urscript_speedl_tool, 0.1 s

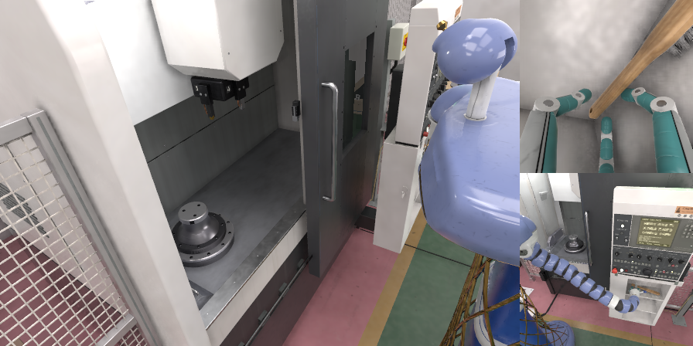R 732 1080 1632, -74 29 61, 23 96 -18, 50, tips 0 -33 147, 29 16 147, -28 17 146. Camera 2113, -6 55 83, 99 11 0

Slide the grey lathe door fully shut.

speedl(in_tool([-0.001, 0.030, -0.112, -0.02, 0.03, 0.06]), a=5)
rq_move(166)
set_thumb([0.000, 0.000, 0.000])
set_index([0.000, 0.000, 0.000])
set_middle([0.000, 0.000, 0.000])
